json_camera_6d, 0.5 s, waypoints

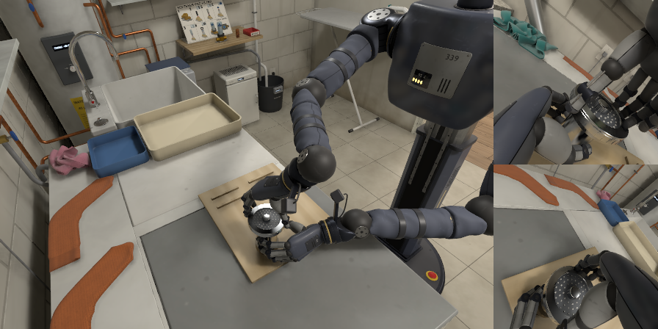R 49 132 706, 7 77 64, -89 -24 39, 89, tips 12 -5 125, 21 98 125, 4 99 125, -13 95 121, -28 96 107. L 55 178 743, -78 -8 62, 54 -57 62, 46, tips 16 -16 125, 20 -77 126, 4 -78 126, -12 -77 121, -27 -71 109. Base. Camera 684, -8 -77 -64
{"right": {"position": [0.049, 0.132, 0.706], "rotation": [-0.450, 0.596, -0.665, -0.890, -0.239, 0.388], "gripper": 0.089, "thumb": [0.012, -0.005, 0.125], "index": [0.021, 0.098, 0.125], "middle": [0.004, 0.099, 0.125], "ring": [-0.013, 0.095, 0.121], "little": [-0.028, 0.096, 0.107]}, "left": {"position": [0.055, 0.178, 0.743], "rotation": [-0.306, -0.818, -0.487, 0.542, -0.570, 0.617], "gripper": 0.046, "thumb": [0.016, -0.016, 0.125], "index": [0.020, -0.077, 0.126], "middle": [0.004, -0.078, 0.126], "ring": [-0.012, -0.077, 0.121], "little": [-0.027, -0.071, 0.109]}, "base": [0.000, 0.000, 0.000]}

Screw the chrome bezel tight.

{"right": {"position": [0.046, 0.131, 0.705], "rotation": [-0.041, 0.646, -0.762, -0.996, 0.029, 0.079], "gripper": 0.096, "thumb": [0.014, -0.014, 0.122], "index": [0.021, 0.109, 0.122], "middle": [0.004, 0.109, 0.124], "ring": [-0.013, 0.108, 0.120], "little": [-0.028, 0.107, 0.101]}, "left": {"position": [0.054, 0.178, 0.745], "rotation": [-0.316, -0.818, -0.481, 0.544, -0.571, 0.615], "gripper": 0.032, "thumb": [0.015, -0.053, 0.114], "index": [0.021, -0.054, 0.120], "middle": [0.004, -0.064, 0.122], "ring": [-0.012, -0.070, 0.120], "little": [-0.028, -0.071, 0.109]}, "base": [0.001, 0.000, 0.000]}
